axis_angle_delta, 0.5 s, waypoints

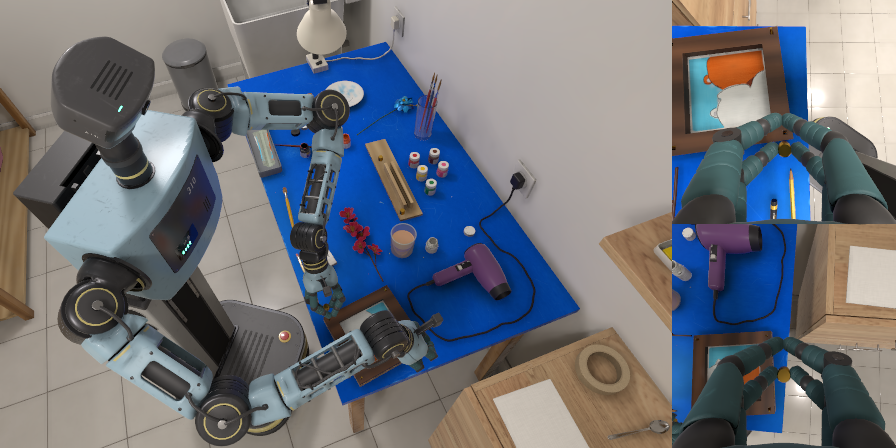R 614 -43 187, 35 31 -88, 65 -76 -1, 0, tips 19 -7 131, 19 6 130, -19 14 131, -19 -14 131. L 373 33 84, 27 -38 -88, -82 -58 0, 0, tips 18 4 130, 19 -9 130, -19 -13 131, -19 15 131. Base. Camera 569 -412 1185, -19 53 -83, 96 27 -5

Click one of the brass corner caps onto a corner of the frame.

right position: 0.0 0.0 0.0; gripper: 0.1; thumb: 0.0 0.2 -0.1; index: 0.0 -0.3 -0.1; middle: 0.0 -0.5 -0.1; ring: 0.0 0.5 -0.2
left position: 0.3 -0.6 -0.8; rotation: -0.04 1.00 -0.01 0.7; thumb: 0.0 -0.3 -0.1; index: 0.0 0.3 -0.2; middle: 0.0 0.4 -0.1; ring: 0.0 -0.4 -0.1
base: 0.0 0.0 0.0
